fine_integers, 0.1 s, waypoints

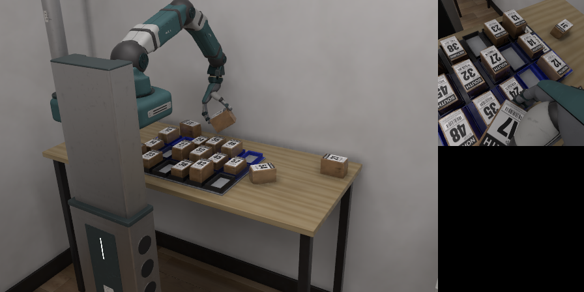R 592 23 169, -4 -60 -80, -37 75 -55, 93, tips 16 -8 124, 21 100 125, 4 100 125. Base. Camera -978 -1006 851, 76 50 -40, 54 -84 -3
59179,2260,16871,5146,-27901,9214,9293,1570,-768,12437,2122,10034,12539,446,10016,12545,0,0,0

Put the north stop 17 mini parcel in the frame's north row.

58326,4907,16800,8329,-27217,8663,7778,1581,913,12730,2107,8894,12817,445,9591,12607,5,0,1
